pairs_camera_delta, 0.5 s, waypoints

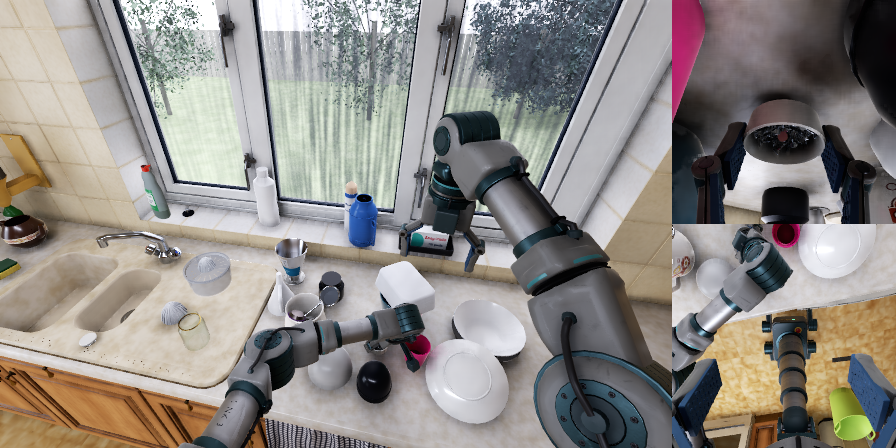R 174 63 545, 0 82 58, 93 21 -30, 96. L 123 343 907, -20 54 82, -86 30 -41, 58. Base. Camera 831, 0 -82 -58

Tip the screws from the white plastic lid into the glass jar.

R: position x=+0 y=+0 z=+0 | L: position x=-27 y=-60 z=-65 rotation rx=+0.2 ry=-6.3 rz=-4.4 grip=-10 | base forward=+0 left=+0 turn_left=+0.0
